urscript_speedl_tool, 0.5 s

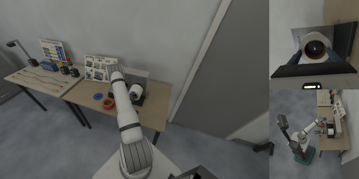R -14 704 635, 34 0 94, 0 100 0, 88. Base. Head -46 44. Camera 842, 0 70 72, 100 0 0

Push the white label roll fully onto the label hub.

speedl(in_tool([-0.002, 0.000, 0.054, 0.00, 0.00, 0.00]), a=5)
rq_move(50)
set_base([0.000, 0.000, 0.000])
set_head([0.00, 0.00])
